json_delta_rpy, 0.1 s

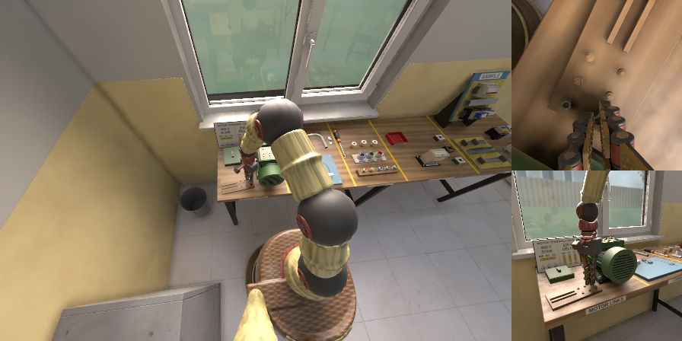R 547 164 35, -1 0 -100, 81 59 -1, 6. Camera 46 187 950, 51 -6 -86, -11 -99 0

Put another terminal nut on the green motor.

{"arm": {"position": {"x": -0.3, "y": -0.3, "z": 14.4}, "rotation": {"roll": 0.2, "pitch": 0.0, "yaw": 2.3}, "grip": 0.00}}
